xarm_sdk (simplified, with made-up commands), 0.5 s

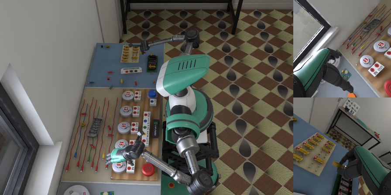R 319 -636 90, 8 -16 -98, 1 -99 16, 2, tips 15 35 124, 16 58 125, 7 45 63, -10 43 55, -22 42 51. L 359 375 245, 0 0 -100, -97 26 0, 96, tips 15 12 123, 21 -106 124, 4 -106 125, -13 -107 122, -28 -104 102. Base. Camera 144 1052 1563, 6 -64 -77, -100 -6 -4
right.set_servo_cartesian([319.2, -635.7, 89.9, 170.8, -4.3, 1.2])
right.set_gripper_position(18)
right.move_thumb(15.0, 34.6, 124.3)
right.move_index(15.9, 58.0, 124.8)
right.move_middle(6.7, 45.3, 63.0)
right.move_ring(-9.9, 43.2, 55.5)
right.move_little(-21.9, 41.7, 50.8)
left.set_servo_cartesian([358.9, 375.1, 245.1, -180.0, 0.1, -104.9])
left.set_gripper_position(850)
left.move_thumb(15.1, 12.0, 123.1)
left.move_index(21.1, -105.7, 124.2)
left.move_middle(4.0, -106.2, 125.3)
left.move_ring(-12.5, -106.9, 121.5)
left.move_little(-28.1, -104.4, 102.2)
base.move(0.0, 0.0, 0.0)

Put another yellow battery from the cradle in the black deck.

right.set_servo_cartesian([244.0, -644.0, 64.4, 160.9, 0.0, 1.3])
right.set_gripper_position(0)
right.move_thumb(16.7, 49.0, 120.0)
right.move_index(17.8, 44.2, 119.8)
right.move_middle(6.7, 45.4, 62.7)
right.move_ring(-10.2, 42.8, 55.6)
right.move_little(-21.2, 41.7, 51.5)
left.set_servo_cartesian([358.6, 375.1, 245.1, -179.9, 0.1, -104.9])
base.move(0.0, 0.1, 0.0)
